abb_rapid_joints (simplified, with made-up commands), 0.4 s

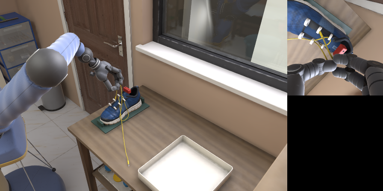R joints 142 35 -117 127 -72 0 130, 723 -163 204, 59 -6 -80, 56 75 35, 0, tips 0 -8 157, 15 5 159, -15 5 159. Torso joints 399. Base. Camera 374 -1256 961, 33 74 -59, 91 -42 -2
MoveAbsJ [142.3,35.0,-116.9,126.9,-72.1,-0.1,130.1], v10, fine, tool0;
g_MoveTo 0.0;
Set_thumb [0.0,-8.3,157.3];
Set_index [15.2,4.7,159.0];
Set_middle [-15.2,4.7,158.8];
Set_torso [399.4];
Set_base [0.0,0.0,0.0];

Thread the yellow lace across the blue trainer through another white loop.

MoveAbsJ [143.4,35.8,-117.4,129.2,-71.9,-0.1,131.4], v50, fine, tool0;
g_MoveTo 0.3;
Set_thumb [0.0,-3.9,153.7];
Set_index [15.2,1.4,156.5];
Set_middle [-15.2,0.8,156.5];
